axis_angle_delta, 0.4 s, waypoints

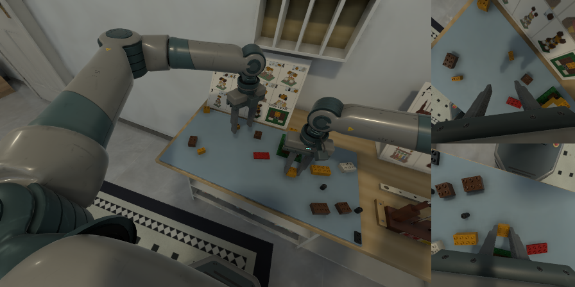R 561 -66 36, 0 0 -100, -13 99 0, 30. L 631 162 102, 1 0 -100, 82 -57 1, 64. Camera 127 34 582, 59 29 -75, 43 -90 0

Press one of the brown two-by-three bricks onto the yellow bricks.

right position: 6.9 2.0 6.8; rotation: 0.00 0.02 -1.00 3.5; gripper: 2.1
left position: -6.1 11.9 -1.9; rotation: 0.00 0.02 1.00 34.5
